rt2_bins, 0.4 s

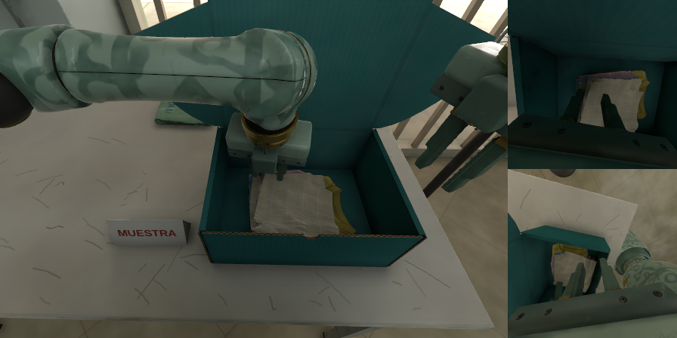R 393 -220 202, -3 8 -100, -91 -41 0, 28. L 481 -25 90, 20 -4 -98, -19 -98 0, 33. Base. Head 0 50. Camera 214 0 415, 64 0 -77, 0 -100 0

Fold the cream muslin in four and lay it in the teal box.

0 128 128 128 128 128 128 190 128 127 117 128 128 128 177 128 128 128 128 128
